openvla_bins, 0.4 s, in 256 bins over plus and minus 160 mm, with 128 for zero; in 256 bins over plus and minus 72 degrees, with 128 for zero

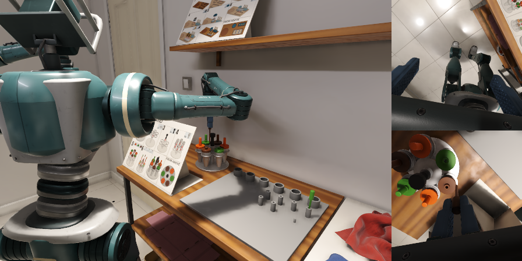R 67 -27 1042, 0 96 27, 16 26 -95, 12. L -528 -133 907, 1 96 28, 100 2 -8, 110. Base. Camera 511, -1 -96 -28

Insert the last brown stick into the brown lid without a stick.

119 123 142 127 122 126 0 128 128 128 128 128 128 255 128 128 128
